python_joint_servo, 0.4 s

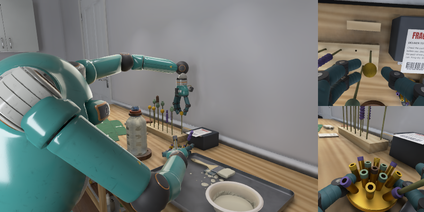R joints 58 17 -64 75 112 -10 13, 478 216 32, 26 94 -22, 96 -23 15, 72, tips 0 -31 144, 12 76 146, -12 39 148. L joints 99 73 -90 67 -74 81 -53, 568 416 164, -1 -1 -100, 38 -92 0, 30, tips 0 24 146, 12 -23 147, -12 -23 147. Torso joints 457. Base. Camera 211 -711 447, 20 96 -21, 98 -21 -3
right.servo_j([1.012, 0.289, -1.110, 1.303, 1.949, -0.182, 0.232])
right.gripper.move(0.072)
right.move_thumb(0.000, -0.031, 0.144)
right.move_index(0.012, 0.076, 0.146)
right.move_middle(-0.012, 0.039, 0.148)
left.servo_j([1.731, 1.267, -1.567, 1.177, -1.297, 1.417, -0.928])
left.gripper.move(0.030)
left.move_thumb(0.000, 0.024, 0.146)
left.move_index(0.012, -0.023, 0.147)
left.move_middle(-0.012, -0.023, 0.147)
torso.move(0.457)
base.move(0.000, 0.000, 0.000)

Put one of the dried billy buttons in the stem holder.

right.servo_j([1.011, 0.288, -1.109, 1.300, 1.951, -0.185, 0.231])
right.gripper.move(0.057)
right.move_thumb(0.000, -0.019, 0.141)
right.move_middle(-0.012, 0.016, 0.143)
left.servo_j([1.726, 1.266, -1.568, 1.181, -1.299, 1.411, -0.926])
